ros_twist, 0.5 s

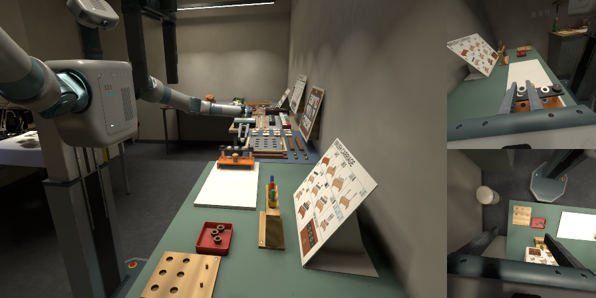R 463 -346 512, 0 0 -100, 0 100 0, 128. L 522 482 170, 2 -92 -38, -100 -2 0, 24. Base. Camera 698 -831 528, -20 93 -30, 98 20 -3

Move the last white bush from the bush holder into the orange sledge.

right_twist: {linear: {x: 0.000, y: 0.000, z: 0.000}, angular: {x: 0.00, y: 0.00, z: 0.00}}
right_gripper: {position: 0.128}
left_twist: {linear: {x: 0.005, y: 0.027, z: -0.146}, angular: {x: -0.06, y: 0.00, z: 0.02}}
left_gripper: {position: 0.000}
cmd_vel: {linear: {x: 0.000, y: 0.000}, angular: {z: 0.000}}
